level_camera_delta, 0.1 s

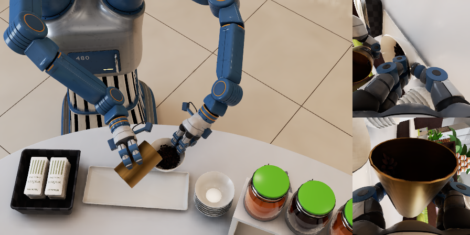R -90 1276 714, 40 15 -90, -14 -97 -22, 66, tips 0 -45 115, 15 44 117, -15 43 117. L 44 1337 818, -59 69 -41, 56 72 41, 0, tips 0 9 114, 15 -10 119, -15 -10 120. Camera 1436, 2 82 57, 100 -2 0

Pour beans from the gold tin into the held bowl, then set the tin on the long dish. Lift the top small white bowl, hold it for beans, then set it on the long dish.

R492505499510503486485t500525492i500478495m500477494 L500500500500500500500t500488492i509524480m492525480
